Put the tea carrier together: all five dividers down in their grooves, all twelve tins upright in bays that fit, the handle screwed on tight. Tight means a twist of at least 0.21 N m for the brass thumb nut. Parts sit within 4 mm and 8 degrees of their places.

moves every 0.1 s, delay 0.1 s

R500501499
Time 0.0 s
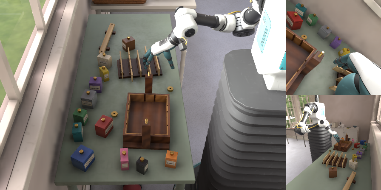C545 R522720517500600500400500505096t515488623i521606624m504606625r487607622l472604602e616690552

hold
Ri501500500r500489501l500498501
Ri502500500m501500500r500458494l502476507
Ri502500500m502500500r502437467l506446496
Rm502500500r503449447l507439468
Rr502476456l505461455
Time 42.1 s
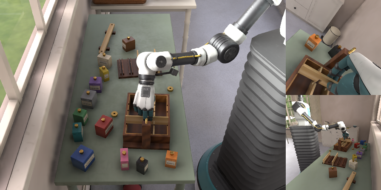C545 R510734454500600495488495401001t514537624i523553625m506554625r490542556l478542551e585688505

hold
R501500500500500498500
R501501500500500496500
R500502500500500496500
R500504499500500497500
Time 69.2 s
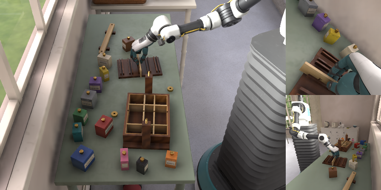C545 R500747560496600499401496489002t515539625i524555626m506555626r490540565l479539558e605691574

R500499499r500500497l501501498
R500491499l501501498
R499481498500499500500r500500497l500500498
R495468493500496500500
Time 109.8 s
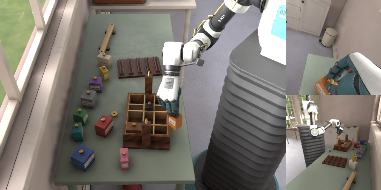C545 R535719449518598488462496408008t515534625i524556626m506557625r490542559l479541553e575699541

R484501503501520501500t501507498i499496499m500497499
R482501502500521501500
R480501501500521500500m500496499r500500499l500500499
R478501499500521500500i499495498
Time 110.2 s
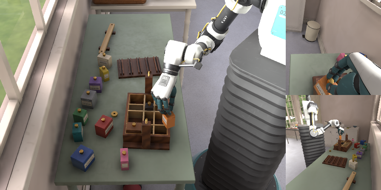C545 R528719450514598484438496422008t515534624i524556626m507557626r490542559l479541553e580701539

R476501498500521500500t501508498r500501499
R475502497501521501500
R472502496501520501500
R474506495501517500500
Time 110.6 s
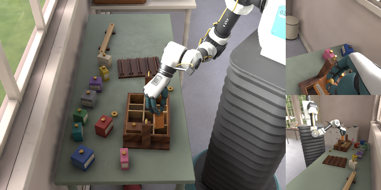C545 R518719450509598480418496442007t515534624i524555626m507556626r490543558l478541553e582704531

R478514495500512500500
R486516496500506501500
R494510498500502501500
hold
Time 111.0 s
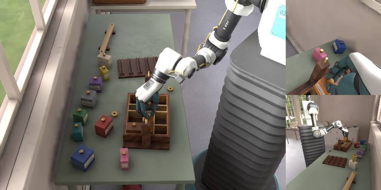C545 R510723448506598479411496454007t515534624i524555626m507556626r490543558l478541553e581706524

hold
hold
R501501499503501501500
R500502498506501502500
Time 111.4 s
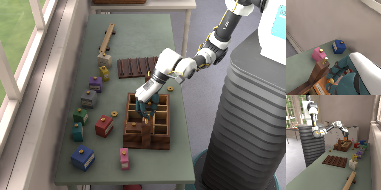C545 R510723448506598480411496455007t515534624i524555626m507556626r490543558l478541553e582706524

R500503498
R500505498
R501507500
R501507500
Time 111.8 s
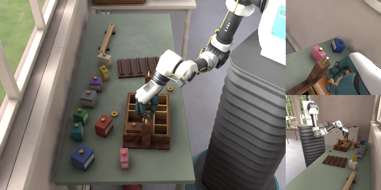C545 R510725448504599485411497455007t515534624i524555626m507556626r490543558l478541553e583707519

R501507500
R501506499
R501505499
hold
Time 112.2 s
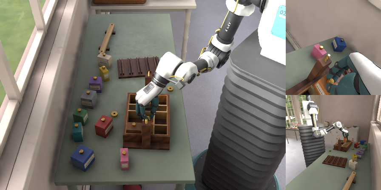C545 R510727448504599484411497455007t515534624i524555626m507556626r490543558l478541553e584707520

hold
hold
R501507499
R501513499
R501519499
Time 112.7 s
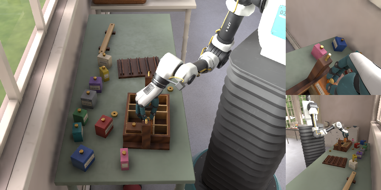C545 R510729448504599485411497455007t515534624i524555626m507556626r490543558l478541553e585707520

R500518500
R501517500
R501513499
R501508499
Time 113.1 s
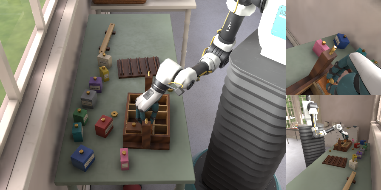C545 R510735449504599485411497455007t515534624i524555626m507556626r490543558l478541553e587707520

hold
hold
R501502499t501506498i499497499
Rt500502500i500499500m500499500
Rt500499500i500501500m500501500
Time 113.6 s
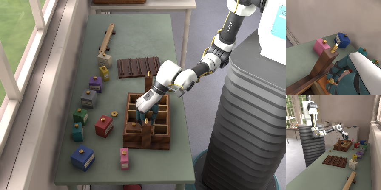C545 R510736448504599484411496455007t515534624i524555626m507556626r490543558l478541553e588707520

Rt500497500i500503500m500504500
Rt500495500i500505500m500505500
Rt500493499i500510499m500509499r500498503l500499502
Rt500497500i499507500m500509500r500498504l501498503
